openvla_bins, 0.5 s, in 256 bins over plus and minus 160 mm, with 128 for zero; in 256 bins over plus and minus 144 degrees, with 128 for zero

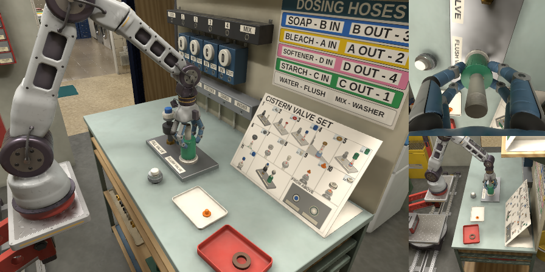R -61 17 1022, -1 87 49, 73 -33 60, 39, tips 18 -27 146, 18 27 146, -18 28 146, -18 -28 146. Camera 621, 0 -87 -49

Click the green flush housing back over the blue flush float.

129 128 128 128 177 156 47 128 128 128 128 128 128 128 129 128 128 128 128
